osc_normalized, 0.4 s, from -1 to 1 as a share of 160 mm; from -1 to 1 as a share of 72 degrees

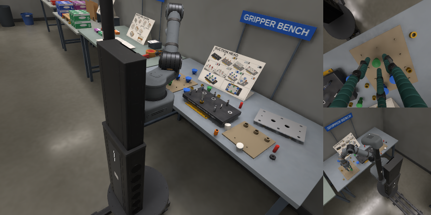R 460 352 103, -1 -1 -100, -28 96 -1, 46. Base. Camera -408 -629 748, 53 61 -59, 79 -60 8

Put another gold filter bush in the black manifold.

[-0.015, 0.571, -0.055, -0.001, 0.001, -0.084, 0.28, 0.000, 0.000, 0.000]
